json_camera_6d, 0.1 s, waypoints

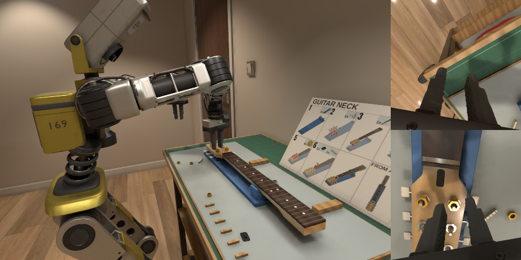R 93 67 948, 8 96 26, -80 21 -56, 25. L -91 -72 1228, 8 96 26, 87 6 -48, 25. Base. Camera 402, -8 -96 -26
{"right": {"position": [0.093, 0.067, 0.948], "rotation": [0.589, 0.163, -0.791, -0.804, 0.211, -0.556], "gripper": 0.025}, "left": {"position": [-0.091, -0.072, 1.228], "rotation": [0.479, -0.265, 0.837, 0.874, 0.062, -0.481], "gripper": 0.025}, "base": [0.000, 0.000, 0.000]}

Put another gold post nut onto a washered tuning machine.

{"right": {"position": [0.090, 0.064, 0.931], "rotation": [0.585, 0.164, -0.794, -0.808, 0.210, -0.551], "gripper": 0.025}, "left": {"position": [-0.091, -0.072, 1.228], "rotation": [0.484, -0.265, 0.834, 0.872, 0.061, -0.487], "gripper": 0.025}, "base": [0.000, 0.000, 0.000]}
